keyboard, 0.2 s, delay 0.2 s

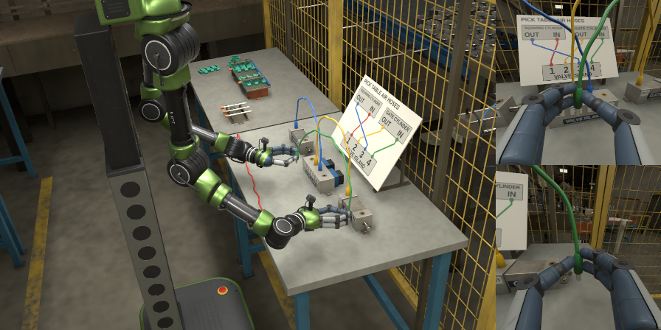R 221 1022 1254, 99 6 12, 13 -14 -98, 6, tips 0 -13 143, 12 10 146, -12 11 146. L 90 1022 1627, 100 6 8, 7 11 -99, 6, tips 0 11 142, 12 -11 146, -12 -12 146. Base. Camera 2003, -5 54 84, 100 9 0

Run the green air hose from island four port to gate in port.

R> d17 f3 w25 l1 x6 L> d30 f4 s23 k1 q1 l1 x6
